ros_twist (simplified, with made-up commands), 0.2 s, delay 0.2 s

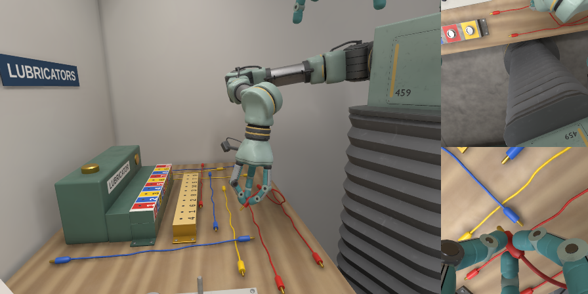R 464 -164 112, 15 1 -99, -99 4 -15, 11, tips 0 -17 147, 12 0 144, -12 1 144. L 383 -23 518, 0 0 -100, 0 -100 0, 142, tips 0 82 147, 71 -41 147, -71 -41 147. Base. Camera 761 344 384, -39 -89 -23, -91 41 -3

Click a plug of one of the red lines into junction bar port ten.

right_twist: {linear: {x: 0.014, y: -0.086, z: -0.003}, angular: {x: 0.05, y: 0.14, z: -0.97}}
right_gripper: {position: 0.000}
right_thumb: {thumb_x: 0.000, thumb_y: 0.000, thumb_z: 0.000}
right_index: {index_x: 0.000, index_y: 0.000, index_z: 0.000}
right_middle: {middle_x: 0.000, middle_y: 0.000, middle_z: 0.000}
left_twist: {linear: {x: 0.000, y: 0.000, z: 0.000}, angular: {x: 0.00, y: 0.00, z: 0.00}}
left_gripper: {position: 0.142}
left_thumb: {thumb_x: 0.000, thumb_y: 0.000, thumb_z: 0.000}
left_index: {index_x: 0.000, index_y: 0.000, index_z: 0.000}
left_middle: {middle_x: 0.000, middle_y: 0.000, middle_z: 0.000}
cmd_vel: {linear: {x: 0.000, y: 0.000}, angular: {z: 0.00}}
